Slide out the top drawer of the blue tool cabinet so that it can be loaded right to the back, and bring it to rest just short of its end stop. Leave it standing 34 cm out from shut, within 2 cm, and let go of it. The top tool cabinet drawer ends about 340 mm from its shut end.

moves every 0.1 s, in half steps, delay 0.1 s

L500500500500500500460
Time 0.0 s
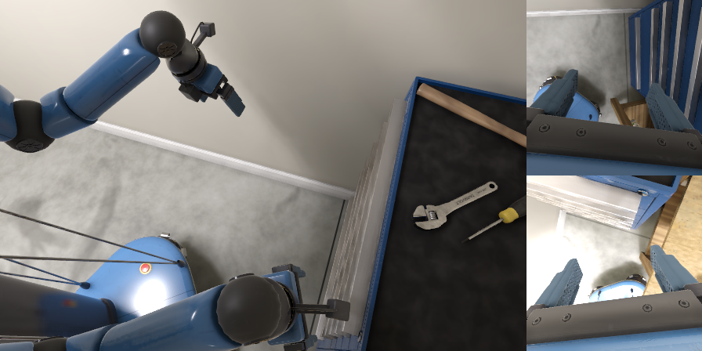C565 R510665265532594510513506401094e419638240 L470665373529595508581480445094e383637344

R512492503501502496500 L511492489497500497460
R531478508504504491500 L528478473494498489460
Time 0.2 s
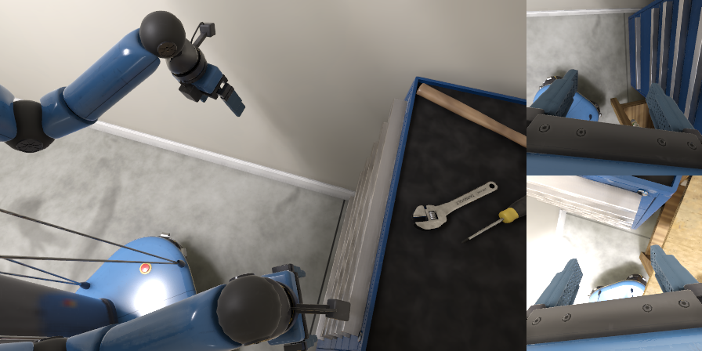C565 R510665265532594510513506401094e419638240 L471665373529595508581480445094e383637344

R555466514507504483500 L546466456490496483460
R574456519511506479500 L557456443487496480472
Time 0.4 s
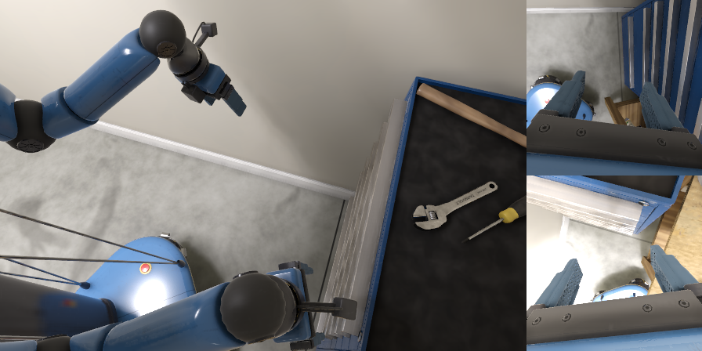C565 R515662266537592511512507401094e420637241 L475662369534594505580474446068e384637344

R584450521512508475500 L564450437486496477500
R586446522511510472500 L567448435484496476500
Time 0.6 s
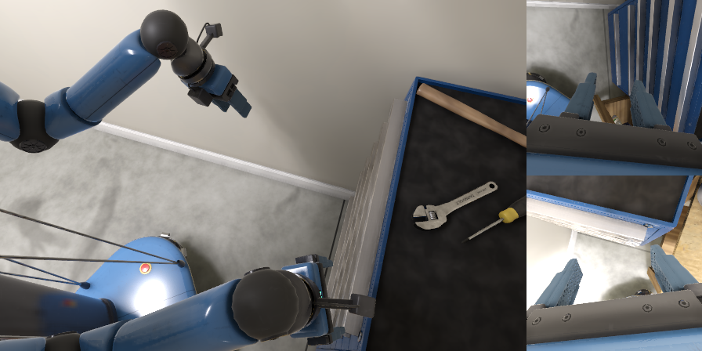C565 R524657269545588514510510401094e424636242 L481657363542591501579465449048e386637343

R583446523510510474500 L566450434484496476500
R583444523512508475500 L565450436483496478500
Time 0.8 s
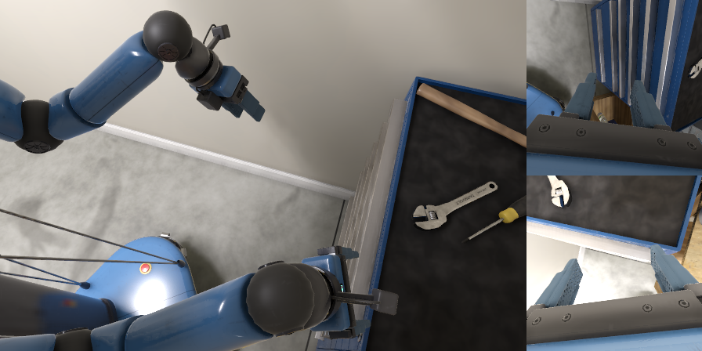C565 R533651271555582515507514401094e429634243 L489651355550587496576455453048e389636343

R574450519512506477500 L564450437483498478500
R557462514508506480500 L567450436483498478500
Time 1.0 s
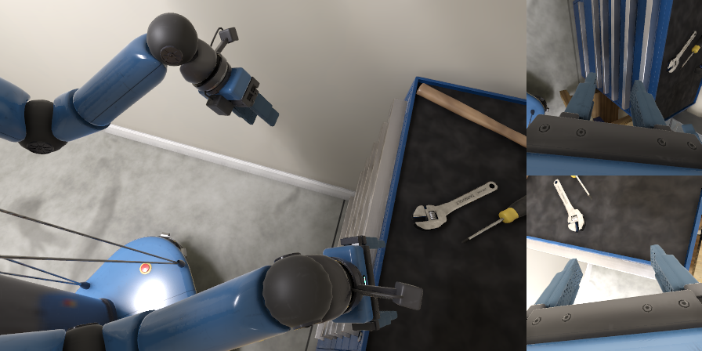C565 R542645273562576517506518402094e434632244 L496646348557582492572446457048e392635342

R536476508505504487500 L569454435483498478500
L569456435481498477500
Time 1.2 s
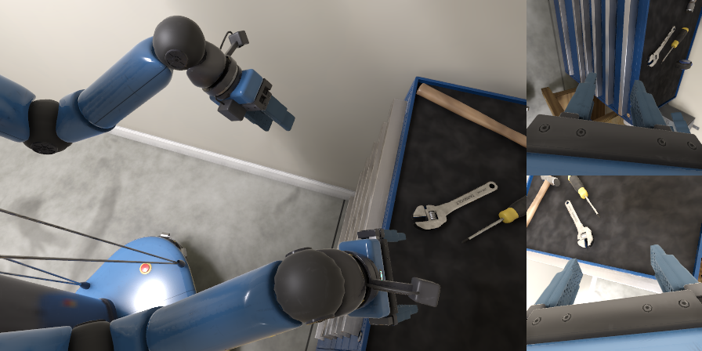C565 R548641275567572518505520402094e437631245 L504640341563576487568437462048e395633341

L570460438481498477500
R498498499 L572462439481498477500
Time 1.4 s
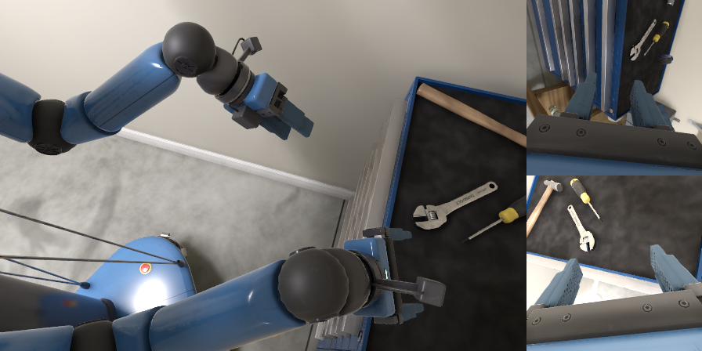C565 R549641275568571518505520402094e438630246 L512636334570570483562429467048e399632339

L577468438481498477500
L579476439479498477500
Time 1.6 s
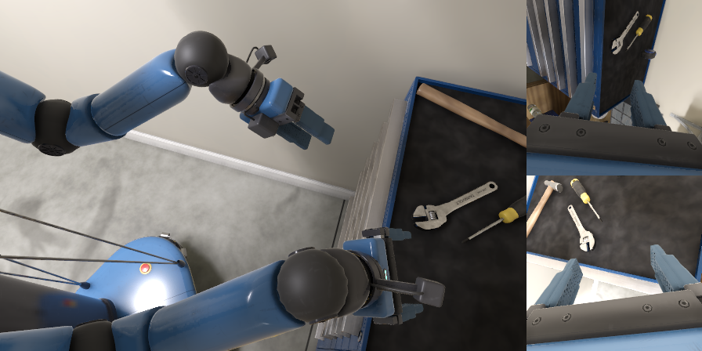C565 R549641275568571518505520402094e437630245 L520632327575562478556422473048e403630338

L570484449480500479500
L556490462484500485500
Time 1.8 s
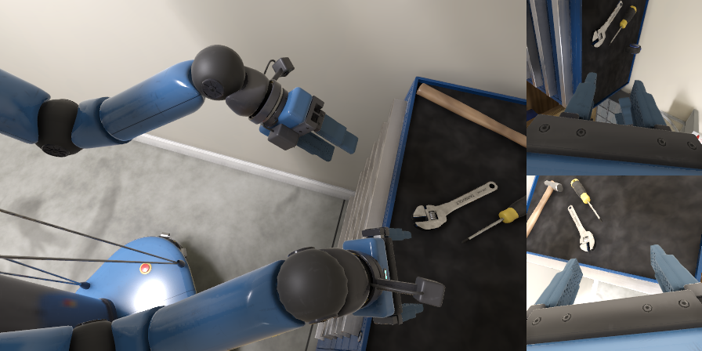C565 R549641275568571518505520402094e438630245 L529629320580553474550416480048e407628336

L536494480491500490500
hold
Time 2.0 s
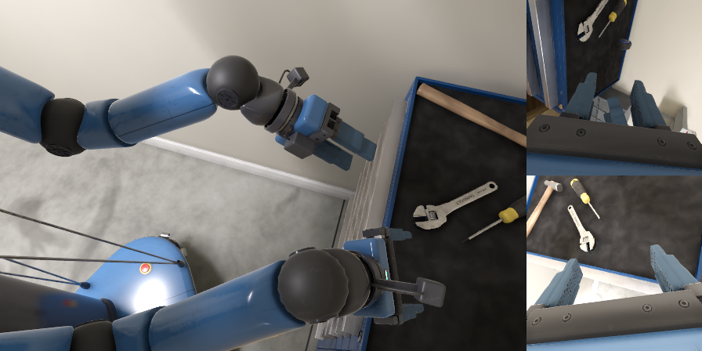C565 R549641275568571518505520402094e438630245 L535628316583548471546412484048e410626335

hold
L497500501
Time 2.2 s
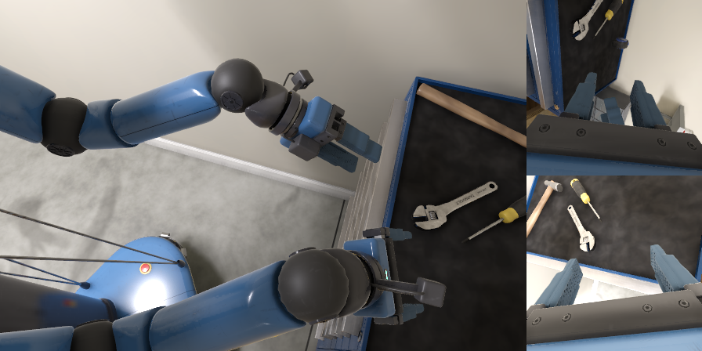C565 R549641275568571518505520402094e438630245 L536628316583547471544412485048e411625335

hold
hold
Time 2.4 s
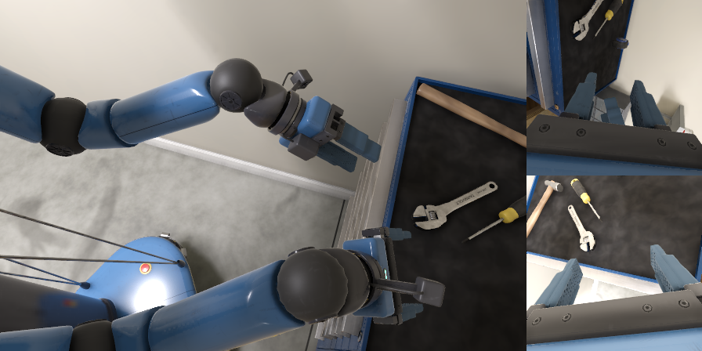C565 R549640275568571518505520402094e438630245 L535628316583547471544412485048e410625335

L500504500
Re502506501 L500508500e500508500
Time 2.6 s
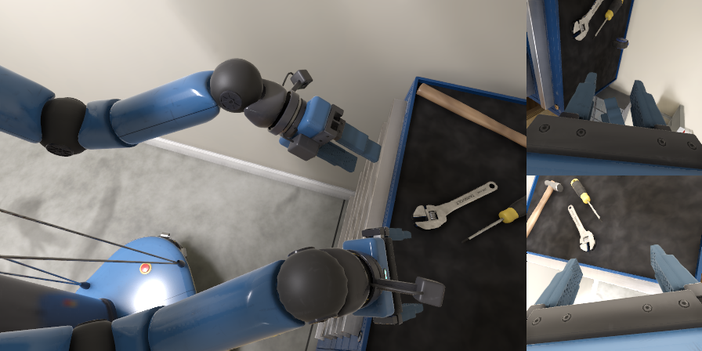C565 R549641275568571518505520402094e437630245 L536628316583547471544412485048e410625335

L500510500e500514500
L500512500e500516500
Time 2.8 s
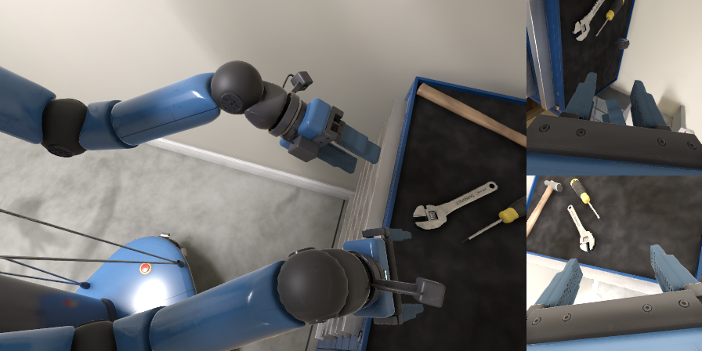C565 R549641275568571518505520402094e438631245 L536630316583547471544412485048e410626335

Re507512503 L500516500e500516500
R500498500e507516503 L498520499e498520499
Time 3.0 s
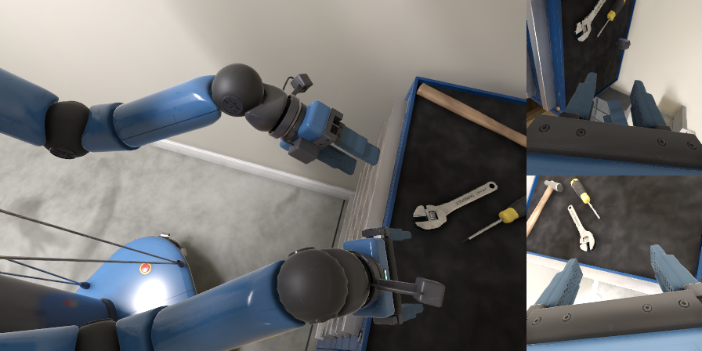C565 R549641275568571518505520402094e438632246 L536631316583547471544412485048e411628335

Re509518504 L498522499e498524499
R500498500e509520504 L500524500e500526500
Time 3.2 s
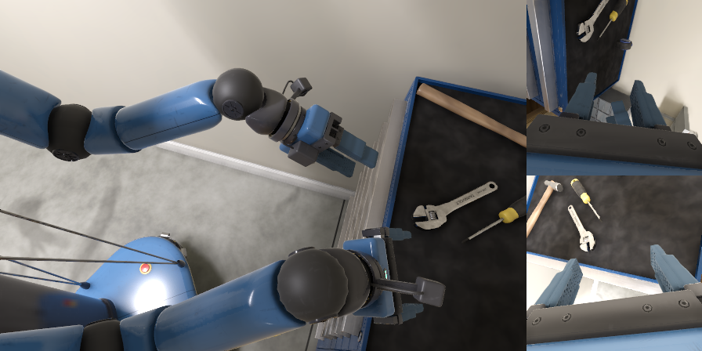C565 R549641275568571518505520402094e439634246 L536634316583547471544412485048e410630335

Re511522504 L500528500e500530500
Re514524503 L499532502e500534500
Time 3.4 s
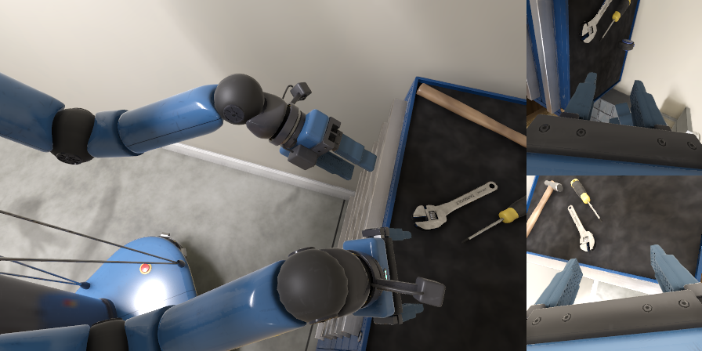C565 R549641275568571518505520402094e440636246 L536637316583547471544412485048e410633335

Re516526504 L499534502e500536500
Re516526504 L500534500e500536500
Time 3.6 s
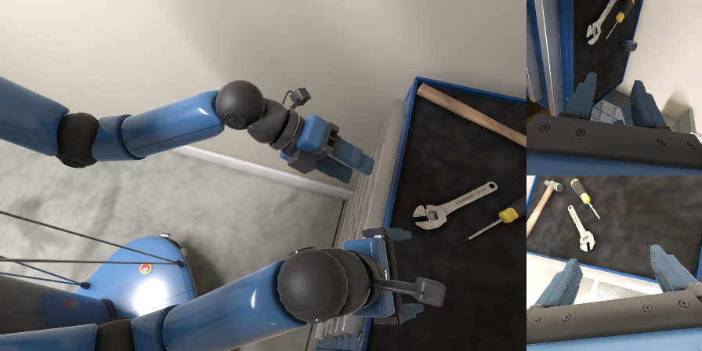C565 R549641275568571518505520402094e442639247 L536641316583547471544412485048e410636335

Re517526505 L500536500e500538500
Re517528505 L498538499e500540500
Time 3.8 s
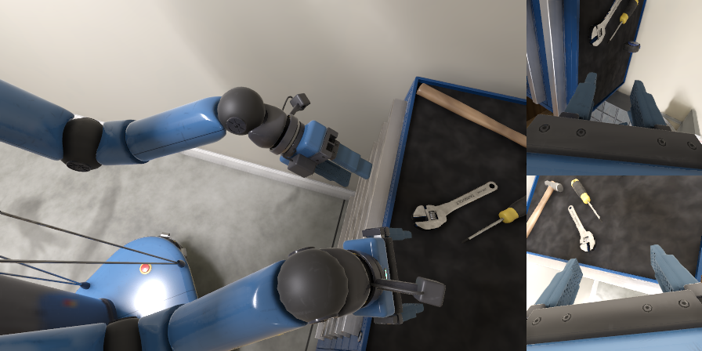C565 R549640275568571518505520402094e443642247 L536645316583547471544412485048e410640335

Re519528506 L498540499e500540500
Re519526506 L500542500e500540500
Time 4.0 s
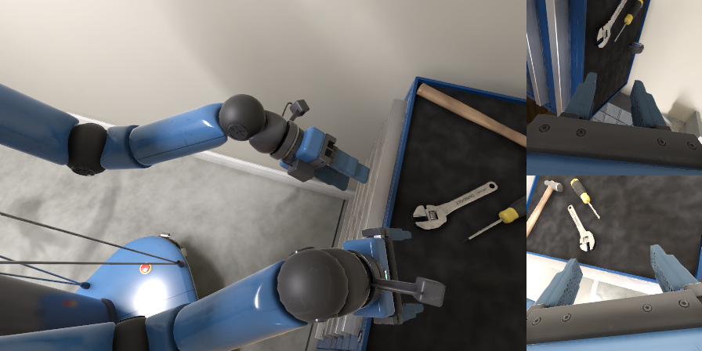C565 R549640275568571518505520402094e445645248 L535649316583547471544412485048e410645335

Re519526506 L500542500e500540500
Re521524506 L500542500e498542499
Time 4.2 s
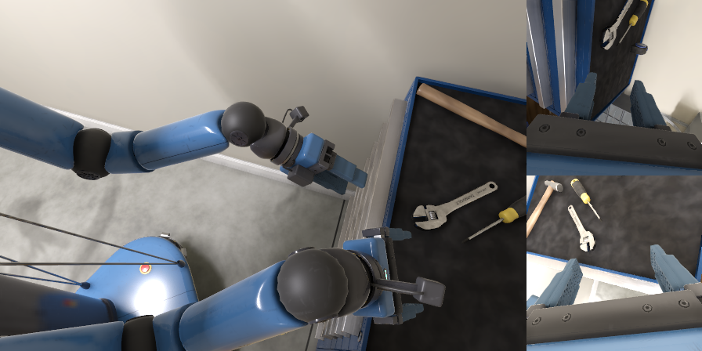C565 R549640275568571518505520402094e448648248 L536654316583547471544412485048e410649335

Re521524506 L500544500e498542499
Re521524506 L500544500e498542499
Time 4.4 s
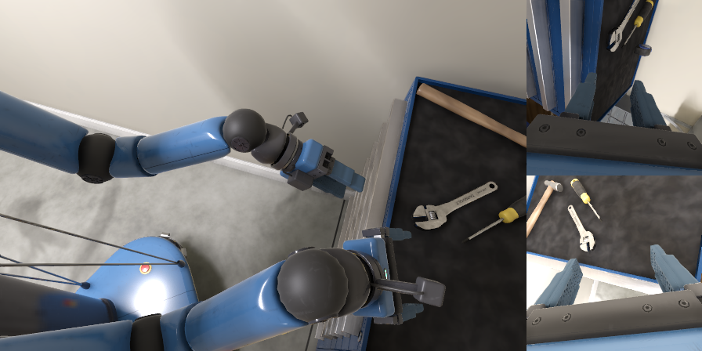C565 R549640275568571518505520402094e450651249 L536659316583547471544412485048e410654335

Re521522506 L498544499e498542499
Re521522506 L498542499e498542499
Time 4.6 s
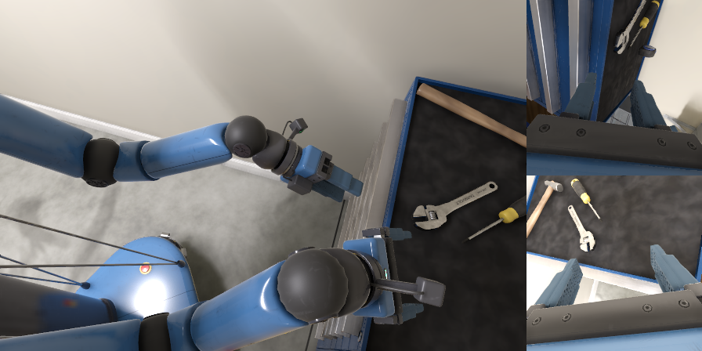C565 R549640275568571518505520402094e452653249 L536664316583547471544412485048e410659335

Re521522506 L500540500e500540500
Re521520506 L500538500e500540500
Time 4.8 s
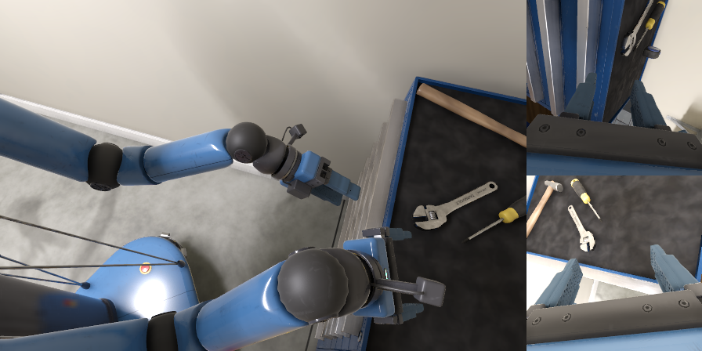C565 R549640275568571518505520402094e455656250 L535669316583547471544412485048e410663335

Re521520506 L500538500e500540500
Re521520506 L500540500e500540500
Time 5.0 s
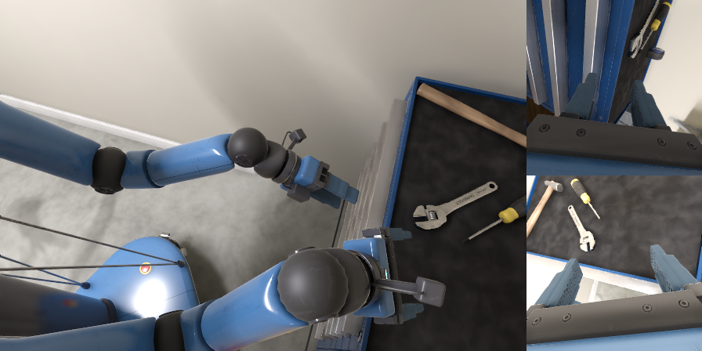C565 R549640275568571518505520402094e457658251 L536674316583547471544412485048e410668335

Re521518506 L500538500e500540500
Re521518506 L500536500e500540500
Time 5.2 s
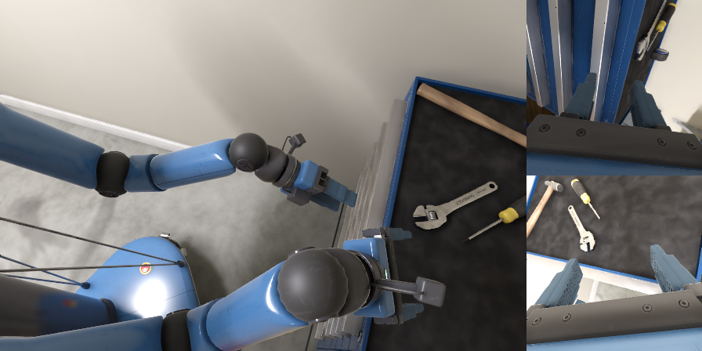C565 R549640275568571518505520402094e459660251 L536678316583547471544412485048e410672335

Re521518506 L500534500e500540500
Re519516506 L498530499e502540501
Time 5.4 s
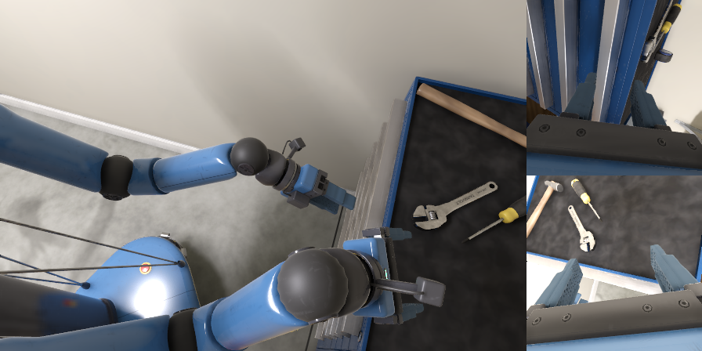C565 R549640275568571518505520402094e462662252 L536683316583547471544412485048e410677335

Re517514505 L498528499e500536500
Re513512505 L500528500e500530500
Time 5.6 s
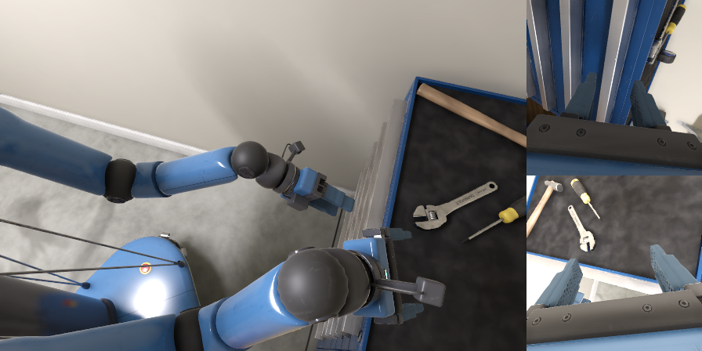C565 R549640275568571518505520402094e464664252 L536686316583547471544412485048e410681335

Re511510504 L500524500e500524500
Re509508504 L500520500e500522500
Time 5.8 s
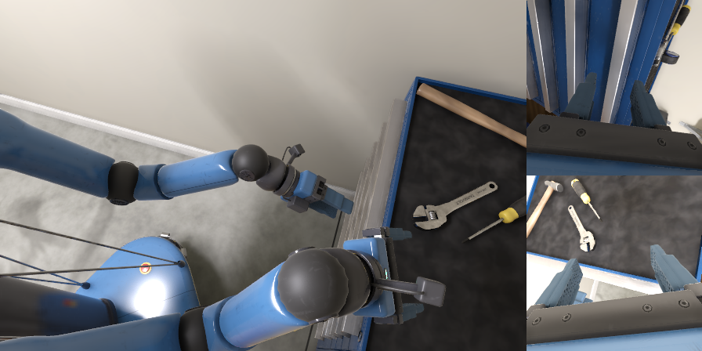C565 R549640275568571518505520402094e466665253 L536689316583547471544412485048e410685335

R500502500e507508503 L498518499e500518500
Re506506502 L498516499e498516499
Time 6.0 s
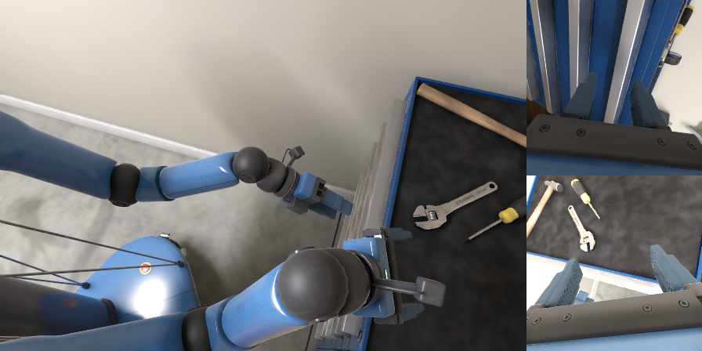C565 R549640275568571518505520402094e467666253 L536691316583547471544412485048e411687335

L500512500e498512499
L500508500e500508500
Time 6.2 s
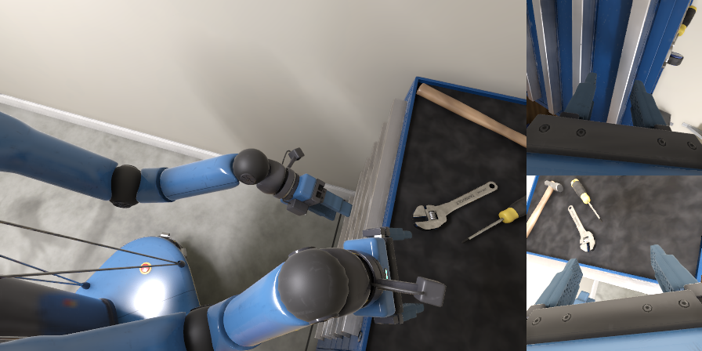C565 R549641275568571518505520402094e468667253 L536693316583547471544412485048e410689335

hold
hold
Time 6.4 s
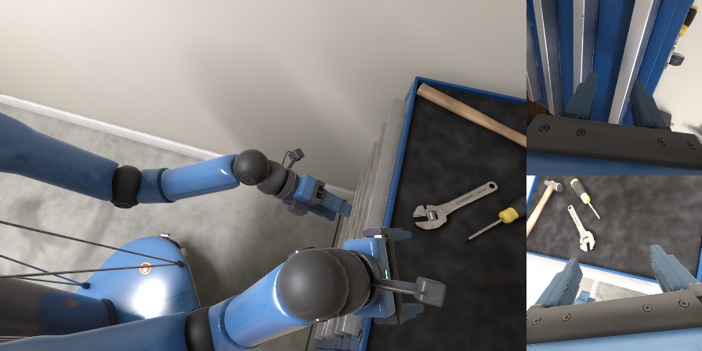C565 R549641275568571518505520402094e468667253 L536693316583547471544412485048e411690335

hold
L510504496496500488500
L525506491491500475500
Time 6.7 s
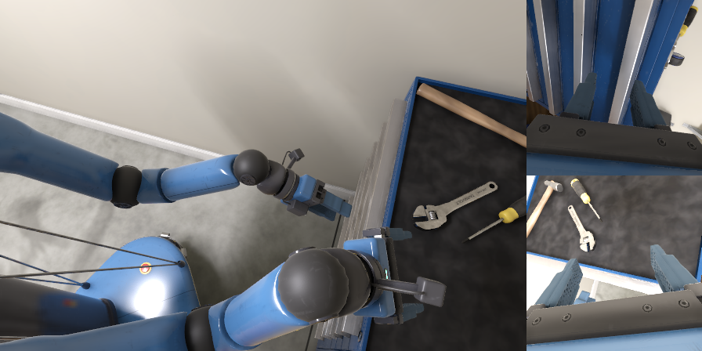C565 R549641275568571518505520402094e468667254 L536693316583547471544412485048e410690335

L536506486489500470500
L541504484489500468500
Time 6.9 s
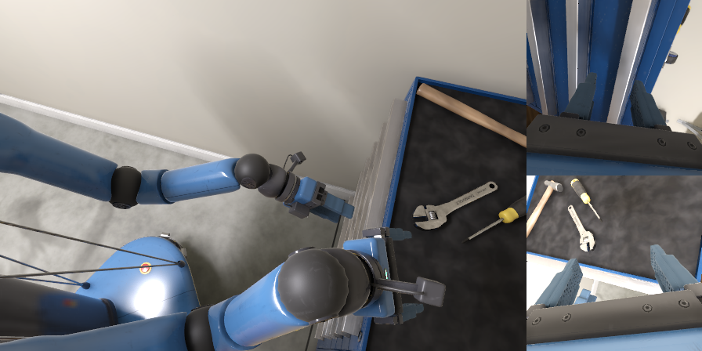C565 R549641275568571518505520402094e468667253 L538694315587538470536408488048e409691335

L543504485489500468500
L542500487490500470500
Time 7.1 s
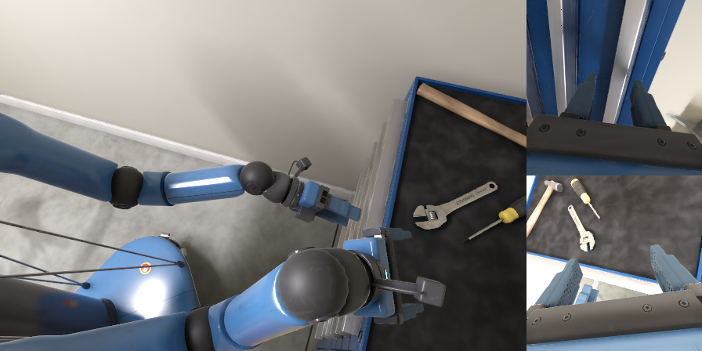C565 R549641275568571518505520402094e468667253 L543695313591526468525403491048e410690334

L537500489492498477500
L532500491495498485500
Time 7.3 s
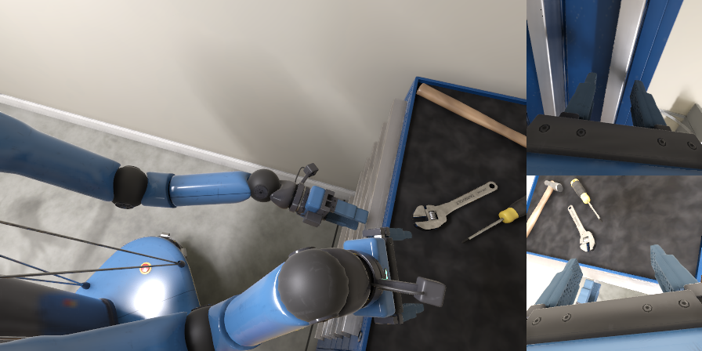C565 R549641275568571518505520402094e468667253 L548695311593514467513401495048e413688334

L522502494
L515500495499500497500
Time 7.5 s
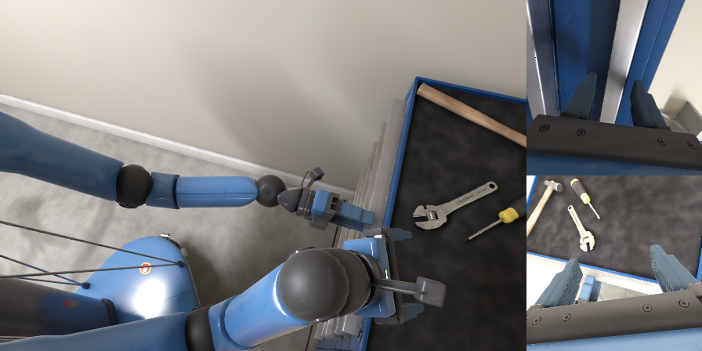C565 R549641275568571518505520402094e468667253 L552695310594508468507400497048e416686333

hold
hold
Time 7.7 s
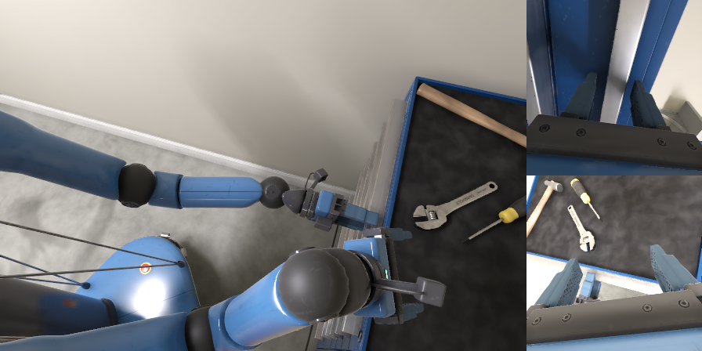C565 R549641275568571518505520402094e468667254 L553695310594507468506400498048e418684333

hold
L500498500500500500460
L500500500500500500460
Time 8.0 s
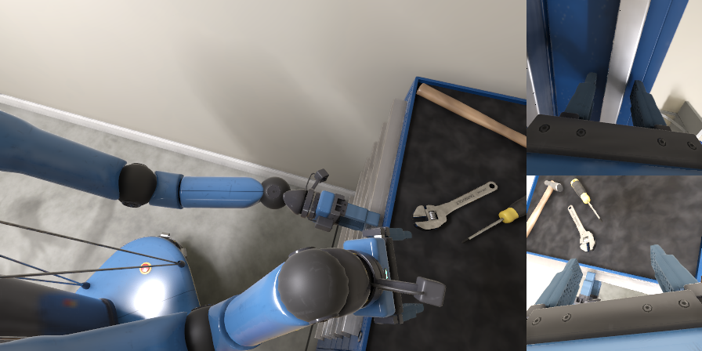C565 R549641275568571518505520402094e468667254 L554695310594507468506400498048e418684333

L500500500500500500460
hold
L498498499500500500460
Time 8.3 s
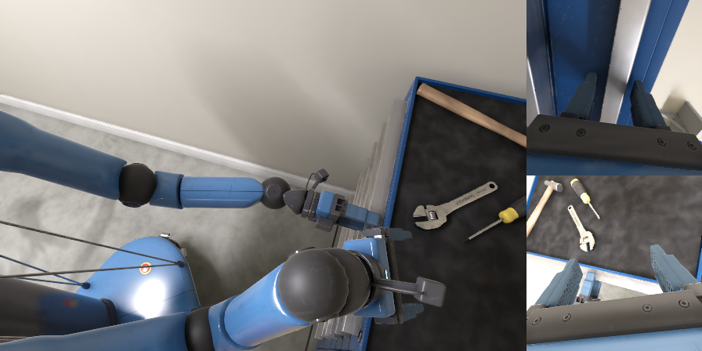C565 R549641275568571518505520402094e468667253 L554695310594507468506400498042e419684333

L498498499500500500472
hold
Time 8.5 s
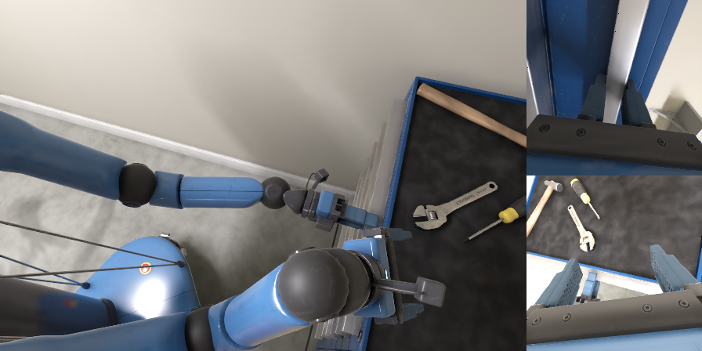C565 R549641275568571518505520402094e468667253 L553695310594506468506400498025e418684333

hold
hold
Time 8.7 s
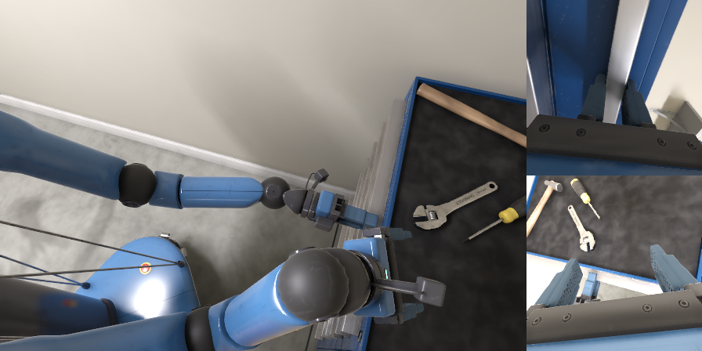C565 R549641275568571518505520402094e468667254 L553695310594506468506400498025e418684333

hold
hold
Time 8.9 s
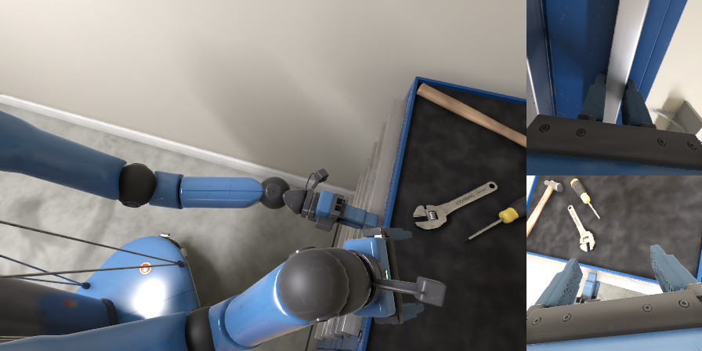C565 R549641275568571518505520402094e468667254 L553695310594506468506400498025e418684333

L495500502
L488500504
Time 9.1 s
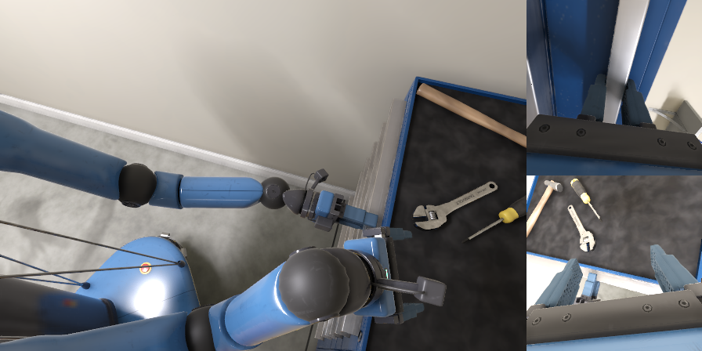C565 R549641275568571518505520402094e468667254 L553695310594506468505400498025e418684333

L475500507
L463500511
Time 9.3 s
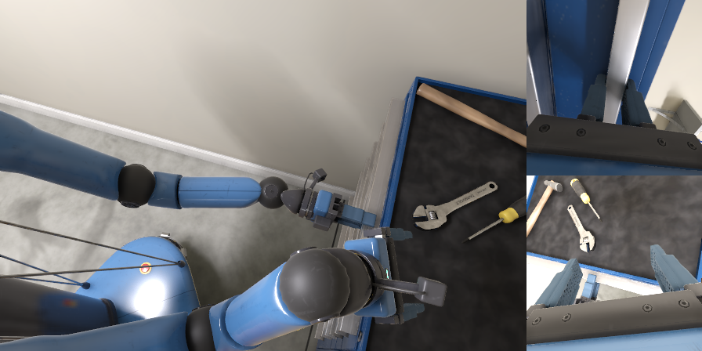C565 R549641275568571518505520402094e468667253 L552695310594505468505400498025e416686333

L448500518
L435500523
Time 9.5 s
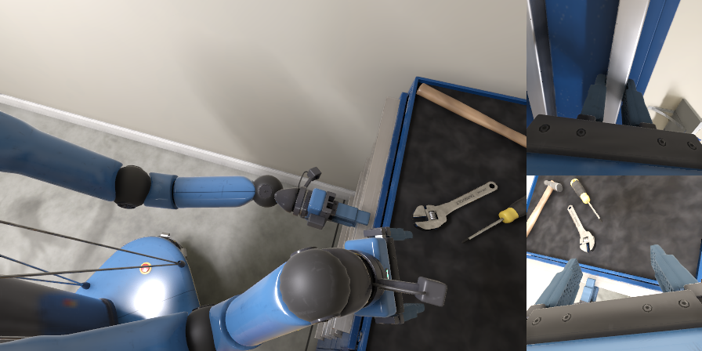C565 R549641275568571518505520402094e468667253 L548695312594505468505400498025e412689334

L420500526
L413500529
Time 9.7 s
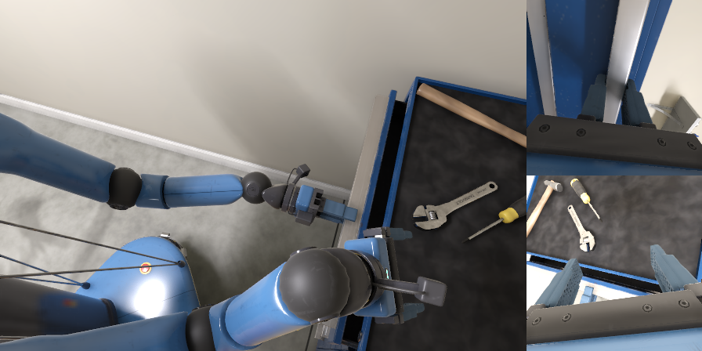C565 R549641275568571518505520402094e468667253 L541695314594506468505400498025e405694335

L408500530
L407500532
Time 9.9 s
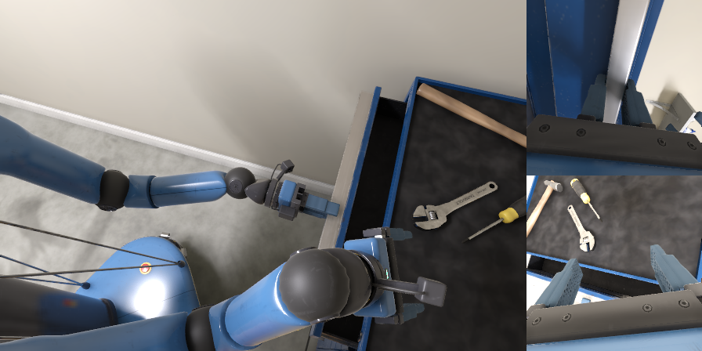C565 R549641275568571518505520402094e468667253 L531695318594506468505400498025e395698336

L408502530
L410502530
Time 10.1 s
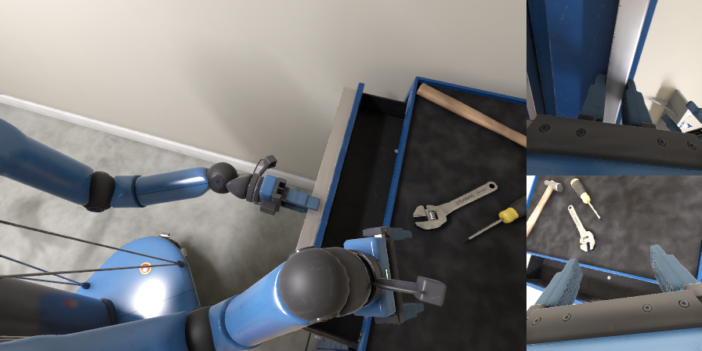C565 R549641275568571518505520402094e468667253 L520695321594506468505400498025e385702337

L410502530
L407502532
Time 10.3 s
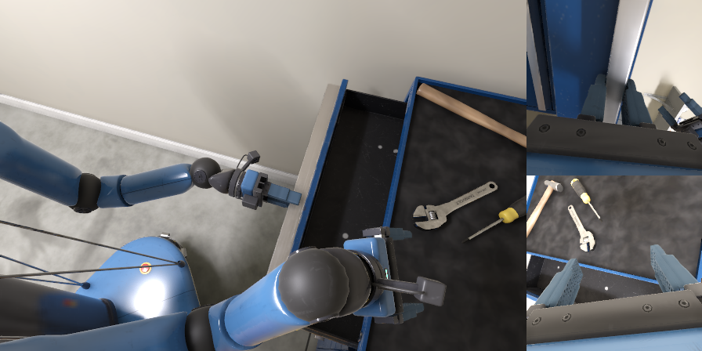C565 R549641275568571518505520402094e468667253 L510695325594505467505400498025e376704337

L407502532
L407502532
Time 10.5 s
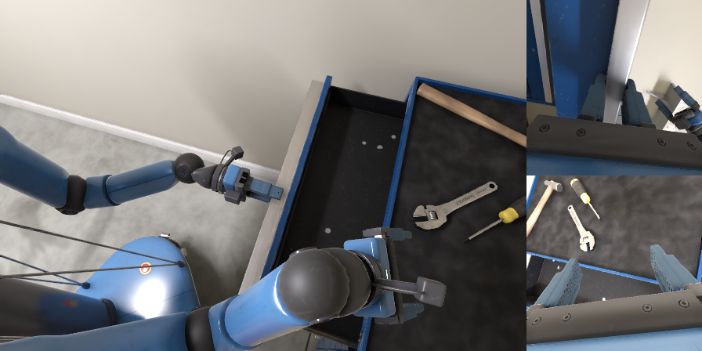C565 R549641275568571518505520402094e468667253 L499695328594505467505400498025e366706337

L418500527
L430500524
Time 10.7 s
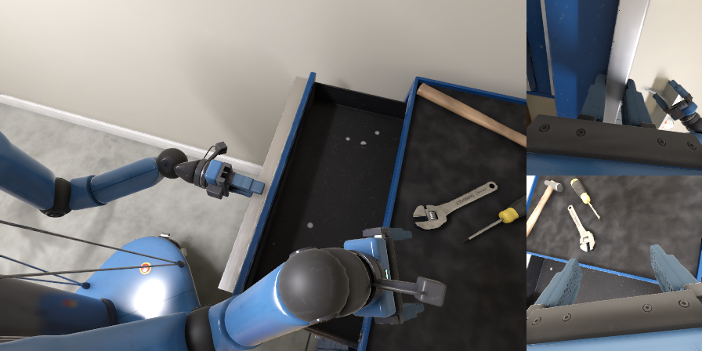C565 R549641275568571518505520402094e468667253 L489695332594505467505400498025e356706335

L445500519
L457500515
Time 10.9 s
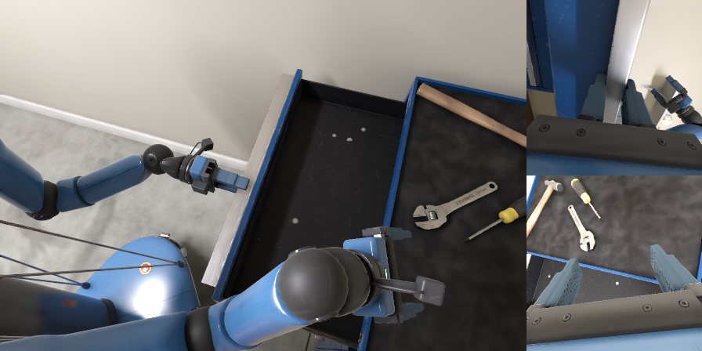C565 R549641275568571518505520402094e468667253 L481695335594505467505400499025e349705333

L470500510
L482500508
